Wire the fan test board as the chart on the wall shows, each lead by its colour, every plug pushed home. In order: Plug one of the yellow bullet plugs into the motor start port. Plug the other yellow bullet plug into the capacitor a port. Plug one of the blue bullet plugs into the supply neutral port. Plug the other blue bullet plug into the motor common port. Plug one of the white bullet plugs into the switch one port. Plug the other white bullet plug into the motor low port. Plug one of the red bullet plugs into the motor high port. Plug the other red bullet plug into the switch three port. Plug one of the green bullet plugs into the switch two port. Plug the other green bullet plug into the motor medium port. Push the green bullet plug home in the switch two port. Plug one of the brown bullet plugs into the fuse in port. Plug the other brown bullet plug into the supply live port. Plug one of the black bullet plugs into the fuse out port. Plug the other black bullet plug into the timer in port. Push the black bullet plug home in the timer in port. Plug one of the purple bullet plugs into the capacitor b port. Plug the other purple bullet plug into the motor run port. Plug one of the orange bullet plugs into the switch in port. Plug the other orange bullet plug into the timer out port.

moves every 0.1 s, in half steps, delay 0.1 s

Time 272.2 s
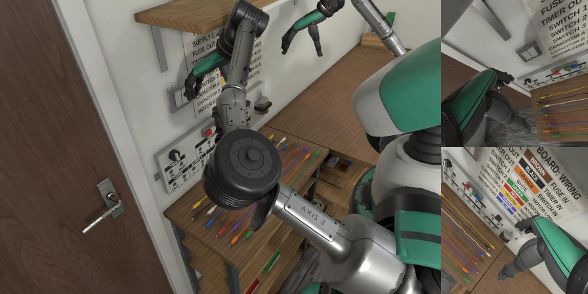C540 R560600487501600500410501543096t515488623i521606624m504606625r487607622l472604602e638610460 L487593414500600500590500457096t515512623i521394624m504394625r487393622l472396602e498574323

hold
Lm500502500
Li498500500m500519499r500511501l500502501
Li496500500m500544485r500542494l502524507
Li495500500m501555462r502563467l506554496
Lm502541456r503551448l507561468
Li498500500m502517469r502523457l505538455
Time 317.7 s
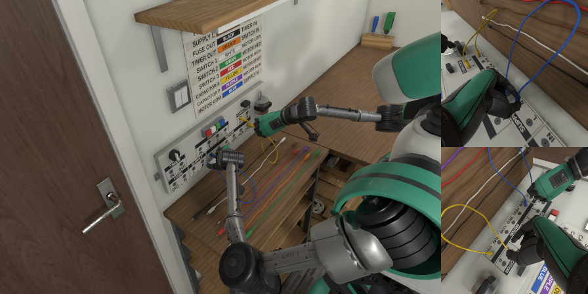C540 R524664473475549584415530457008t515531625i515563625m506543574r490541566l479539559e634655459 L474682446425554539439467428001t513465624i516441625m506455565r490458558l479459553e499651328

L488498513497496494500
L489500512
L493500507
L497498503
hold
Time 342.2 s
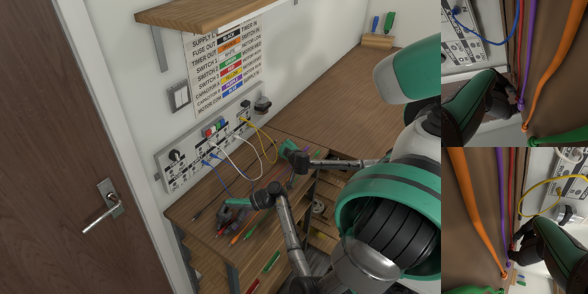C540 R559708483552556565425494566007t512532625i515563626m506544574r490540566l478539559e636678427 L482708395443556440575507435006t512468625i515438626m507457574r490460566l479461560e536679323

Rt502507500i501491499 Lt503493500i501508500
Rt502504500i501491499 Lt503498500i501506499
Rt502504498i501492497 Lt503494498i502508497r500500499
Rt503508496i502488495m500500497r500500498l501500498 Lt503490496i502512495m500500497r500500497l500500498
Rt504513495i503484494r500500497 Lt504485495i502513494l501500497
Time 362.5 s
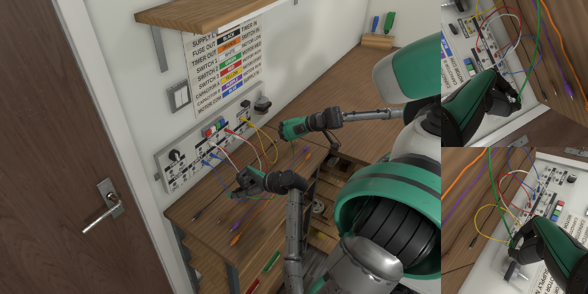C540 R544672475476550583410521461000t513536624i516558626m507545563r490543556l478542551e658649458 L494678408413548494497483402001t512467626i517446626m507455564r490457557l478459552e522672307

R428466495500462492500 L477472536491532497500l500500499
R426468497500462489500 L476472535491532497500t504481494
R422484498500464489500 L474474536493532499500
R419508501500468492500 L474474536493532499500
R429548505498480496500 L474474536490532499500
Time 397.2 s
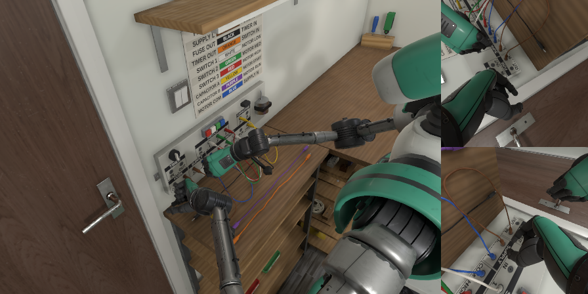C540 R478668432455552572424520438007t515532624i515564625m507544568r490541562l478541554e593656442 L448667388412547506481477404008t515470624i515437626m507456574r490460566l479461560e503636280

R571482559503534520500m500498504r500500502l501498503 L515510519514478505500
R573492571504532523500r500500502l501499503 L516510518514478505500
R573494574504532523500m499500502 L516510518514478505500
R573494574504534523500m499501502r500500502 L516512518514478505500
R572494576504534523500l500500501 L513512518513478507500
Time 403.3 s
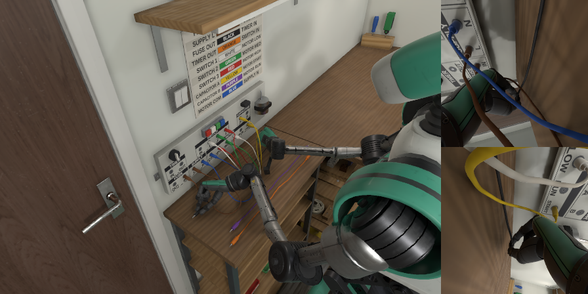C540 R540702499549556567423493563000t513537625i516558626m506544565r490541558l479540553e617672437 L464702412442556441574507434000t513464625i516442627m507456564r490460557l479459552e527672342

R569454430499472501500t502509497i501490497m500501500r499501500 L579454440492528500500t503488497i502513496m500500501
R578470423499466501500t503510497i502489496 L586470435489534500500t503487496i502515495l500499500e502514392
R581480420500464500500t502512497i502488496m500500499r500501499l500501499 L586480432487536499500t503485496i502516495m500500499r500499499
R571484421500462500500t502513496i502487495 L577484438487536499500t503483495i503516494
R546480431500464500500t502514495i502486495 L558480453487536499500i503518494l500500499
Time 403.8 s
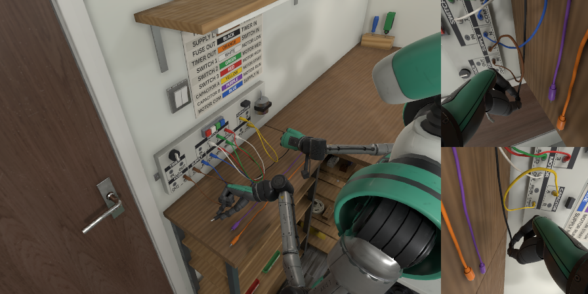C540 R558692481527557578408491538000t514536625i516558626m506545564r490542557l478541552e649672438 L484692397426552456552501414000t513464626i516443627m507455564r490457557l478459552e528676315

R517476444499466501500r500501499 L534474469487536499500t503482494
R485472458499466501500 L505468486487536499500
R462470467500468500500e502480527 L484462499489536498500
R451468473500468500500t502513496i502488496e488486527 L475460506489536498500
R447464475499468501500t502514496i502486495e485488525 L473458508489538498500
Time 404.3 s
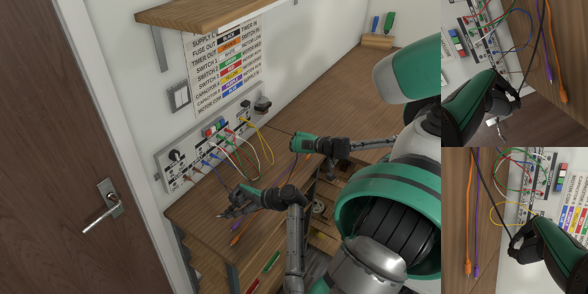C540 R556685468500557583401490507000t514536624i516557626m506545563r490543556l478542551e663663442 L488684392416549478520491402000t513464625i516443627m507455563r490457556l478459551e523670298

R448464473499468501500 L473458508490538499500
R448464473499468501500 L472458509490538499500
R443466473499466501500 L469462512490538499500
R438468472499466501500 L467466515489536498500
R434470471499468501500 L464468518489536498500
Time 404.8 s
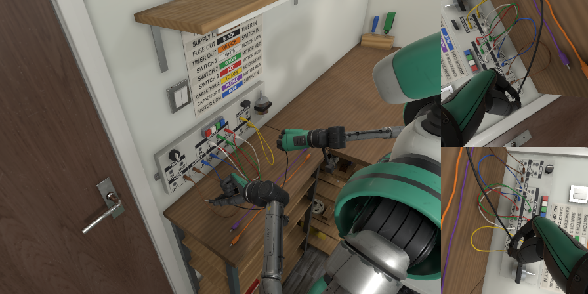C540 R540676460475557578403489477000t514536625i516558626m506545563r490543556l478542551e657660449 L480673396413549504485481403000t513464625i516443627m507455563r490457556l478459551e510656289

R428472471497468503500 L461468521489538498500
R424474470497468503500 L457470523490538499500
R423474468499468501500 L455474524491536497500
R418476467500468503500 L453478527490536496500
R417480469499470501500 L450490530491536497500
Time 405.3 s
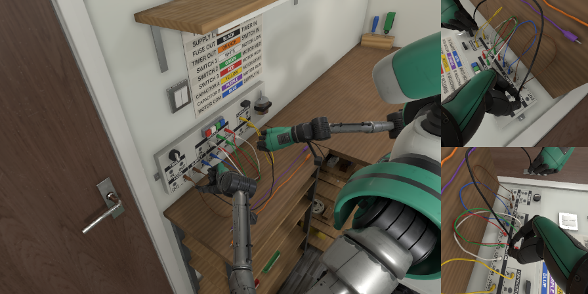C540 R519668451452557567414488450000t514536625i516558626m506545563r490543556l478542551e643660454 L469665403419552527454472416000t513464625i516443627m507455563r490457556l478459551e501642288

R417482469499470501500 L447522536493530499500
R417482469499472501500 L449558540494522500500
R423482471497474503500 L456580538497512500500
R431484474497476503500 L461578532
R447488480499480501500 L466554531
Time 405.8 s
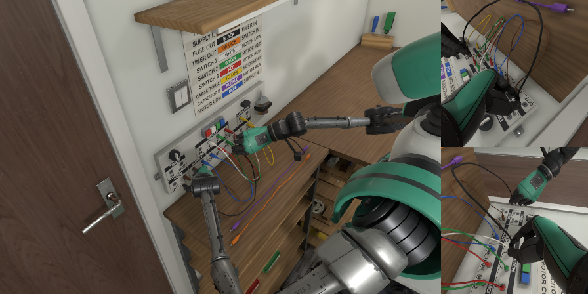C540 R497664442436556553430486430000t514536625i516558626m506545563r490543556l478542551e624656458 L456677413426554540438468429000t513464625i516443627m507455563r490457556l478459551e498643297

R466492487499488501500 L473524526
R483496495499494501500 L486508515
R496498499t503512496i502489496m500501499 L496502504t504484495i503517494r500500499
Rt502508498i501493498 Lt503488497i502513496
Rm500500501r500499501l500499501 Lt503490497i502511496m500500501r500500501l501500501
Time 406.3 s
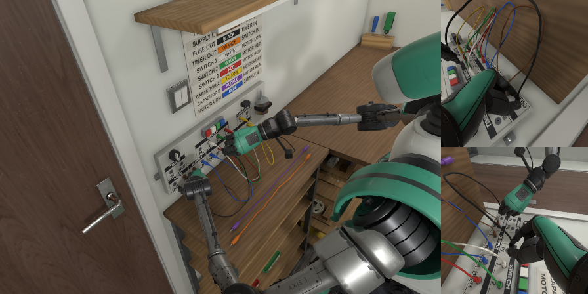C540 R491662439432556547436485425001t514536625i516558626m506545563r490543556l478542551e617653459 L451682418426554540437468429000t513464626i516443627m507455563r490457556l478459551e498647304

Rm500499502r500499502 Li502511497m500500502
Rt502508498m500499503l501499502 Lt503489497r500501502l501500502
Lm500500502
hold
hold
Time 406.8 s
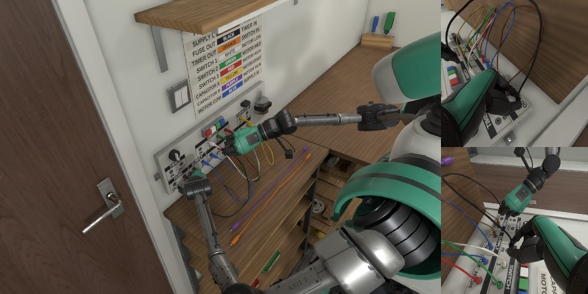C540 R491662439432556547436485425001t514536625i516558626m507544566r490542558l479541553e617653459 L452682418426554540438468429001t514465626i516443627m507455566r490458558l479459553e498647304

hold
L497500506
L493500510
L492498512
L492498509
hold
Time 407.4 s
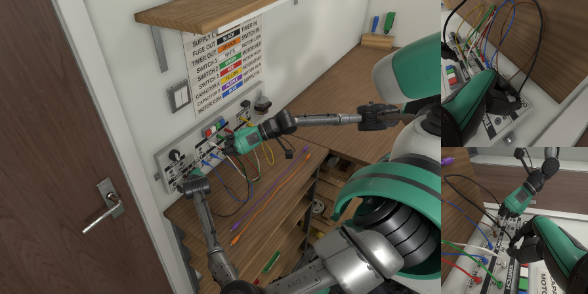C540 R491662440432556547436485425001t514536625i516558626m507544566r490542558l479541553e617653459 L450682420426554540437468429001t514465626i516443627m507455566r490458558l479459553e497647306

hold
hold
Lt502484495i502515495r500500501l500501501
L500500500500502500500t503478493i503520492
Lt503477492i503522491m500500498r499499499l500500499
Lr499499498
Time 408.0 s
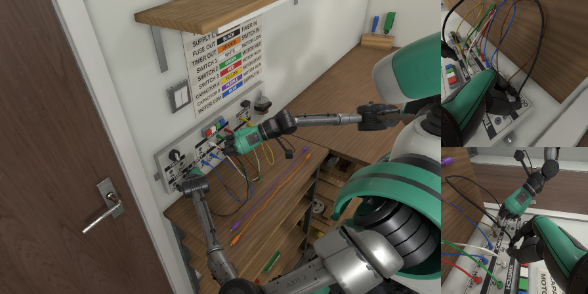C540 R491662439432556547436485425001t514536625i516558626m507544566r490542558l479541553e617653459 L450682420427554541437468429000t513465626i517444627m507455566r490458559l479460554e497647306

L494500503496504502500m500500498l500499498
L490500507490506505500t505478492m500500498r500499498
L485500513489508506500t506475490i500525488
L484502517489508506500t507472488i501529486
L484502517492508506500t507468486i503533483
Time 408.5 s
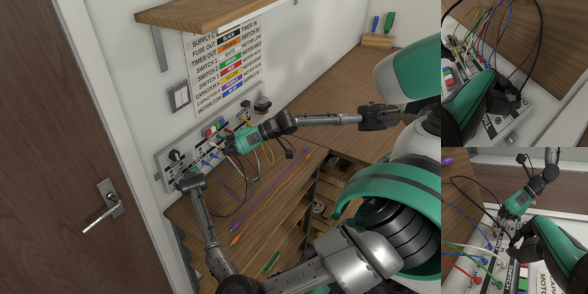C540 R491662439432556547436485425001t514536625i516558626m507544566r490542558l479541553e617653459 L448682421427555541435461434000t513463625i518443627m507455563r490457556l478459551e496646310

L479498516t506466484i506536481
L481498515499502501500t505462481i508539478
Rt500508498m500500501r500500501 Lt504461480i508540477
L487502507
hold
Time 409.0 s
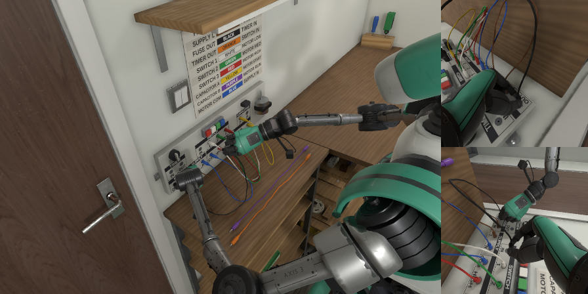C540 R491662439432556547436485425000t514536625i516558626m507544566r490542559l479541553e617653459 L447682423427555541434458438000t517463625i516443627m507455563r490457556l478459551e495646313

hold
Lt503463481i507538479
L492502503t501481493i503520492
L496500502t500501500i499500500
L499500499i500499500
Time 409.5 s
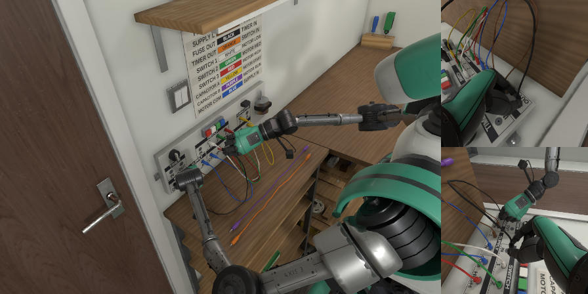C540 R491662439432556547436485425000t513536625i516558626m507544567r490542559l479541553e617653459 L447682422427555541434458438000t516463625i516443627m507455563r490457556l478459551e495646312

L503498494t500501500i500499500
L518496484t500502500i500499500
R500498497 L532488472500498500500t500503499i500498499
R490498485 L540468461503494500500t500507499i500494498m500500502r500500503l500501503
R478498471 L540452452503488500500t499504500i499495499m500501507r500502506
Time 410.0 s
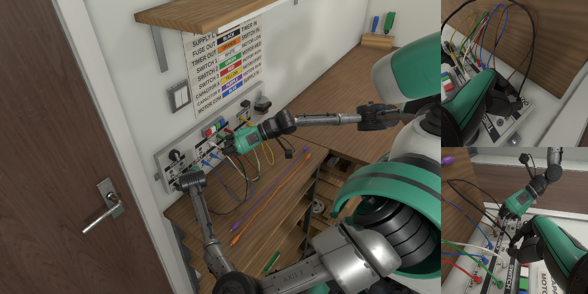C540 R490662440432556547436485425000t513536625i516558626m507544567r490542559l479541553e617653459 L450681419427554541434458437004t516466625i516440627m507455563r490457556l478459551e496645307

R466498457 L527440443504482498500t499502500i499498500m500501505r500501503l501503504
R457500449 L509438435504480498500t499499500i500501500m500502505r500502505l501501505
R452498441 L482456426506480500500m500502504r500501504
R449498438t502508497i501491497 L458478419506480500500r500502503
R449498435t502509497i501490497m500500499r499500499 L444490417506482497500m500500502r500500502l500500502
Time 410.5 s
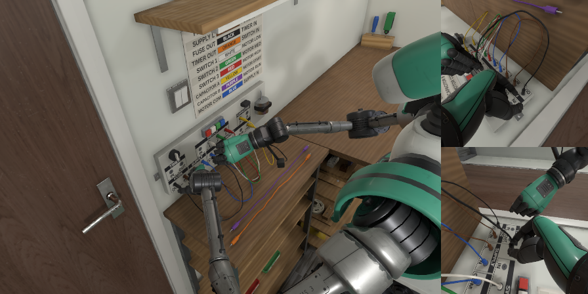C540 R481662428432556547436485425000t513536625i516558626m507544567r490542559l479541553e606655452 L454667403421553531445461426008t515470625i515437626m507458570r490459563l479461558e497637290

R449498435t502511497i502489497m500500498r499500498l500501499 L441494417504484498500m500499502r500500502
R449498438t502512496i502488496m500500497r500501498 L442494418504484498500
R447498442t502513496i502487496r500501498l500501498 L444494420506484500500
R444510461t502515495i502486495 L444494422504484501500m499499501
R442520486m500501499 L448496427503484500500
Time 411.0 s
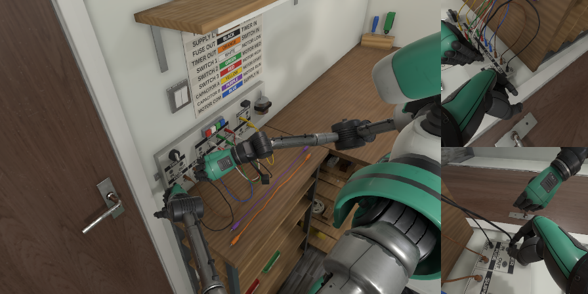C540 R465662410432556547436485425000t514536625i516558626m507544564r490543557l478542552e587654437 L437665378417552521458466416008t515470625i516437626m507457573r490460566l478461560e503618273

R447526513r500500499e467472488 L460496443503488500500
R456522532e472460509 L472496460503492500500
R466512536e478458518 L485498481
R477504528e482462516 L496500493
R489500514
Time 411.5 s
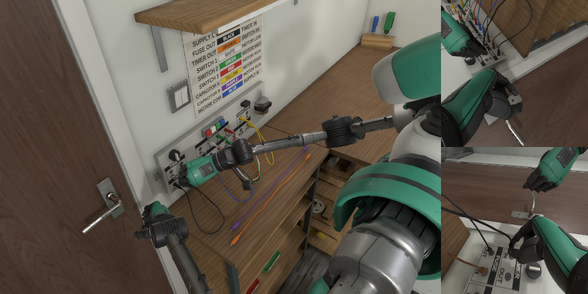C540 R453667413432556547436485425000t513536625i516558626m507545563r490543556l478542551e580647437 L429664366416552515465468412008t515470625i516437626m506457574r490460566l478461560e505611270

Rt503511497i502490497
Rt502507498i501493498m500499500
Rm500499502r500500501l500499501
Rr500499502l500499502
Rt502508498m500500502
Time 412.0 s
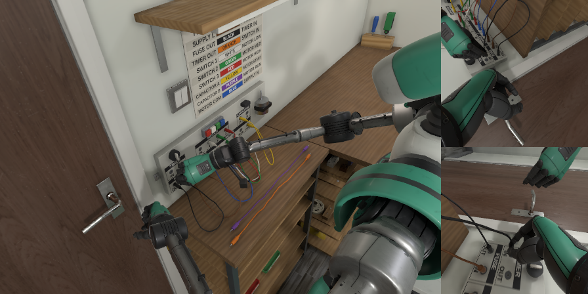C540 R452667415432556547436485425001t514536625i516558626m507545564r490543557l478541551e579644438 L429664366416552515465468412008t515470625i516437626m506457574r490460566l478461560e505611270

hold
hold
hold
R493498510501498501500
R486496517
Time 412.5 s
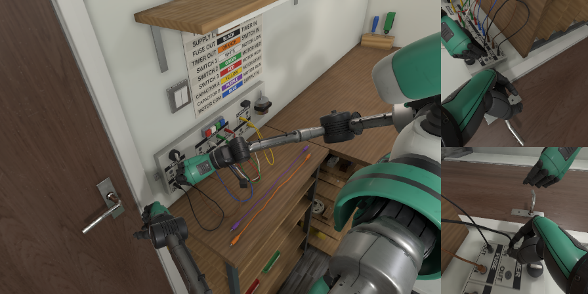C540 R452667415432556547436485424001t514535625i516558626m507545566r490542558l478541553e579644438 L429664366416552515465468412008t515470625i516437626m506457574r490460566l478461560e505611270

R486496517
R490496510e492480506
R496498504e495484506
Re499494501
hold
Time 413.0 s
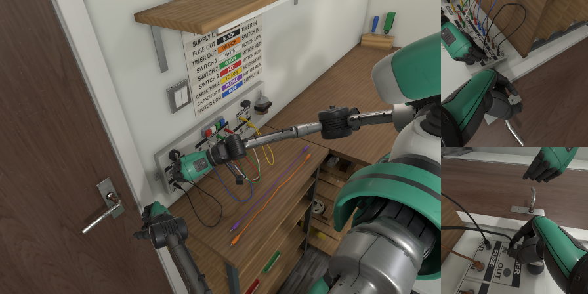C540 R449667418431555547437485424001t514535625i516558626m507545566r490542558l478541553e578640439 L429665366416552515465468412008t515470625i516437626m506457574r490460566l478461560e505611270

hold
hold
hold
hold
hold
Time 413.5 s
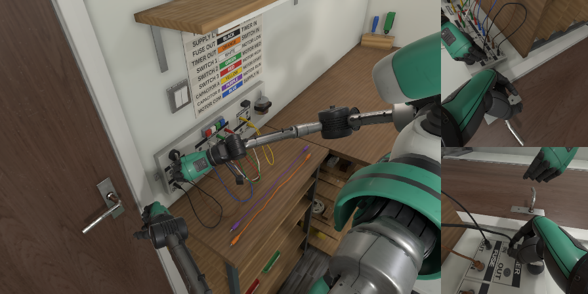C540 R449667418431555547437485424001t514535625i516558626m507545566r490542558l478541553e578640439 L429665366416552515465468412008t515470625i516437626m506457574r490460566l478461560e505611270

hold
Rt501512496i502488496m500499501r500500501l501500501
R499498501501500499500t502518493i503483493m500499500l501500500
R496498504506498497500t502519493i503482493m500500499r500501499l500501499e493478507
R493500510510496495500i503482493m500501498r500501498l500501498e488464510
R489500517511494494500t503521492i504480492m500501498e485454508
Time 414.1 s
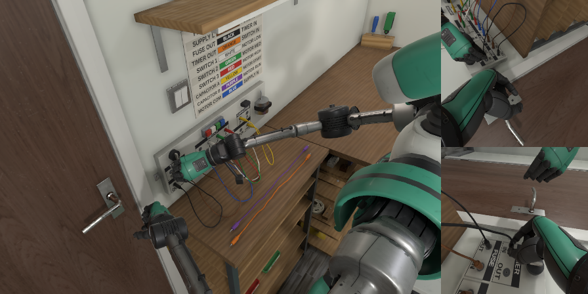C540 R449667418431555547438488423000t514536624i516557626m507544565r490542558l478541553e576636440 L429665366416552515465468412008t515470625i516437626m506457574r490460566l478461560e505611270

R487498523510492493500t503524491i504477490r500501498e483450503
R485498525507494496500t503527488i503474487m500500499e484458499
R485498525506498497500t503529487i500470484m500500499e487468496
R485500525t505532485i503467482
Rt505535482i505464479
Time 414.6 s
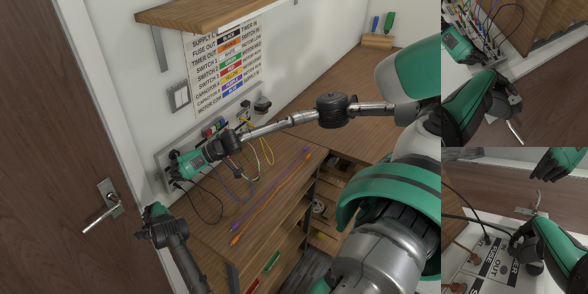C540 R447667420431555547441496419000t514538624i518558626m507545563r490543556l478542551e573628440 L430664365416552515465468412008t515470625i516437626m506457574r490460566l478461560e505611270

hold
Rt504535482
hold
Rt504523488i506471484
Rt501492503i499503501m500499503r500499502l501499502
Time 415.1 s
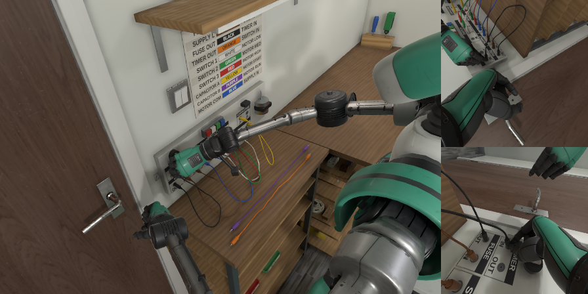C540 R445666422431555547441496419000t514546621i517554624m507545563r490543556l478542551e573627440 L429664366416552515465468412008t515470625i516437626m506457574r490460566l478461560e505611270

Rt502497503i500502501m499499511r500497510l501497508
Rt502500500i501495498m499499509r500497508
R497506509t500500501i500499500m500500507r500499507
R496500507t501503499i501492498m500500501r500500501l500500501
R496498507i501493498m500500499r500500499l500501499
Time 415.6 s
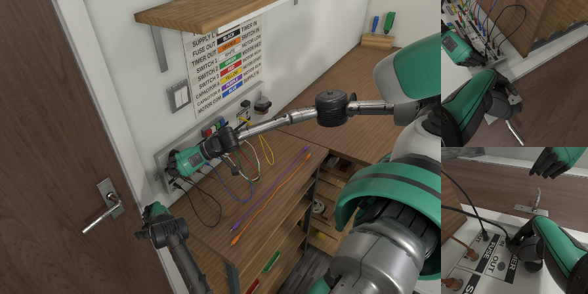C540 R446666422431555548441496419000t515544623i516556625m506544573r490540565l479539559e573627439 L430664366416552515465468412008t515470625i516437626m506457574r490460566l478461560e505611270

Rt500504498i501492497
Ri501492497r500500498l500501498
Rt499505498i501492497m500500499 L499500501
Rt499506498i502491497m500500498
R499494504t499507498i502490497r500501499
R500482503t499508497i502489496l500500499
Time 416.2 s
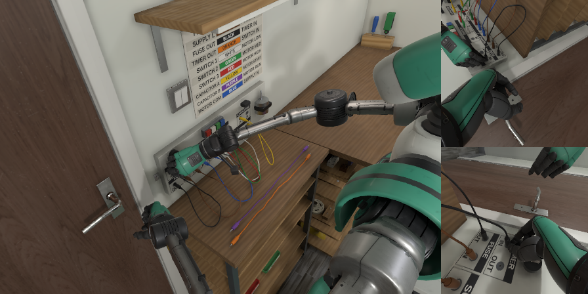C540 R445665422432555548441497419000t517544623i517555625m506544570r490541563l479540557e572626439 L429664366416552515465468412008t515470625i516437626m506457574r490460566l478461560e505611270

R500482500t500509497i502487496m500500499r500500499
R500488500t500510496i502487495m500500499r500500499
Rt500511495i502486494m500500499l500500499
Rt500513495i502485493m500500499r499500499
Rt500514494i502484493m500500499r499500499
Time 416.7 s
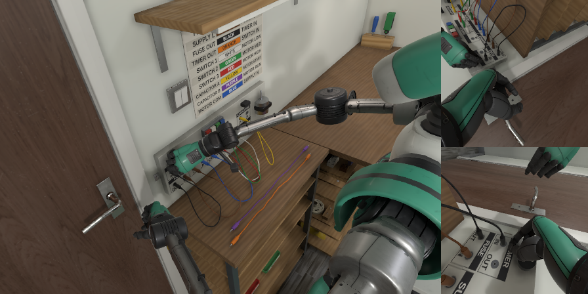C540 R445662422432555548441497419000t517544623i516554625m506544569r490541561l478540555e573625440 L429664366416552515465468412008t515470625i516437626m506457574r490460566l478461560e505611270

Rt501515494i503483493m500500499r500501499l501500499
R503500497499500501500t500514494i503484493
R507502490494504503500t500504498i501493497m500500501r500500501l501500501
R511504480490506505500t499490500i499505499m500500505r500500502l500500502
R513504477490508505500t499484501i498512501m500500506
R512504481490506505500t499485501i498512501m500499504r500500502l500500502
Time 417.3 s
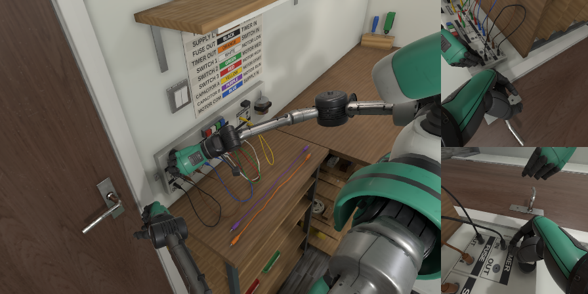C540 R447663419432556547439491422000t516540623i517555624m506544571r490541562l479540556e574628441 L429664366416552515465468412008t515470625i516437626m506457574r490460566l478461560e505611270

R510508487493504504500t499491501m500500502r500500502
R505512491494504503500l500500502
R501514496r500500502e500506497
R499514499e497494500
R499514501t500501500r500499501l500499501e497494500
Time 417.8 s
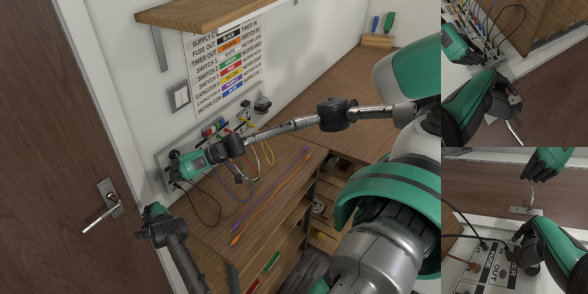C540 R448666417432556547436486425012t515528624i515566626m506544575r490541565l478540559e575633441 L429665366416552515465468412008t515470625i516437626m506457574r490460566l478461560e505611270

R499512501r500499501e499498499
Re499498499
hold
Rl501500500
hold
R499502501
R495502509
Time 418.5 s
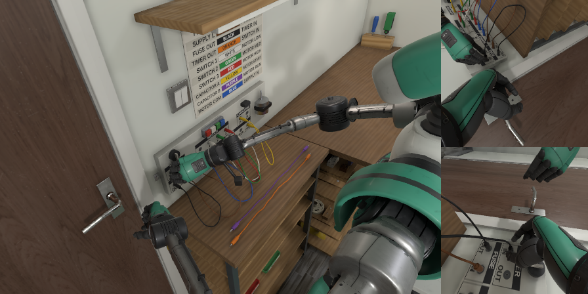C540 R448667417432556547436486425011t515529624i515566626m506544575r490540566l479539560e575633440 L429664366416552515465468412008t515470625i516437626m506457574r490460566l478461560e505611270

R492502512
R495500509
hold
hold
hold
hold
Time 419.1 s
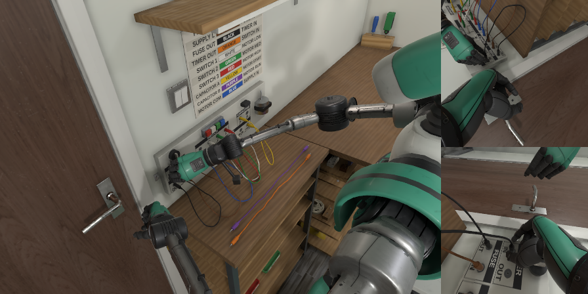C540 R447668419432556547436486425011t515529624i515566626m506544575r490540566l479539560e574632440 L429664366416552515465468412008t515470625i516437626m506457574r490460566l478461560e505611270

Rt500504500i500496500
Rt500505500i500495500
hold
Rt500504500i500495500
Rt500499500i501495500
Ri501495500
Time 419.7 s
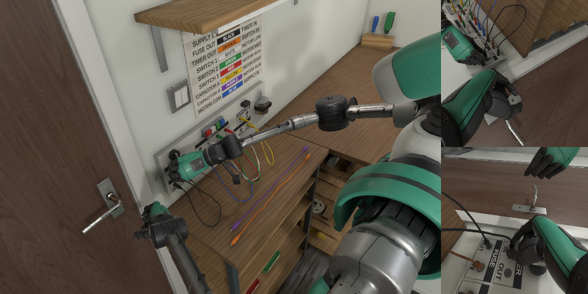C540 R447668419432556547436486425004t515533625i516559626m506544575r490540566l479539560e574632440 L429664366416552515465468412008t515470625i516437626m506457574r490460566l478461560e505611270

Ri501495500
Ri500494500
Rt501512497i501489496m500500499r500500499l500500499
Rt503525491i504477489m500500497r500500497l500500498
Rt505537483i507468480l500500497
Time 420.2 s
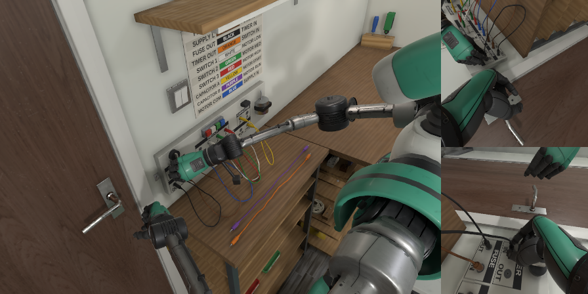C540 R447668419432556547436486425002t515532624i516554626m506544574r490540565l479539559e574632440 L429664366416552515465468412008t515470625i516437626m506457574r490460566l478461560e505611270

Ri507467480m500500497r500500497
Rt505535483i507467480m500500497r500500497l501501497
Rm500500497r500500497
Rt505533484i507468481m500500497r500500497l501501498
Rt504526490i505475488m500500497r500500497l500500498
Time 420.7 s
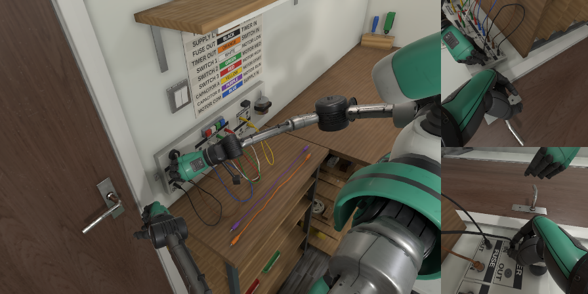C540 R447668419432557547436486425000t514534624i516554625m506544569r490540561l479540555e574632440 L429664366416552515465468412008t515470625i516437626m506457574r490460566l478461560e505611270

Rt503518494i503483493m500500497l500500498
Rt503516495i503484493m500500497r500501497l500500498
Rm500500497l500501498
Rm500500497
Rm500501498r499501499
R500500500503500500500
R500500503504498501500
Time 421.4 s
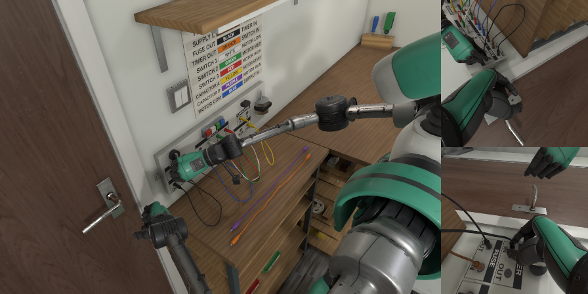C540 R447668419432556547436486425001t514534624i517554625m506545563r490541556l479541551e574632440 L429664366416552515465468412008t515470625i516437626m506457574r490460566l478461560e505611270

R499500504507496498500r500502499l500501500
R497498509507494496500
R497496509508494494500t503520493i503481492
R500498508510494493500t503524491i504477489
R496500513508494494500t502527489i504474487
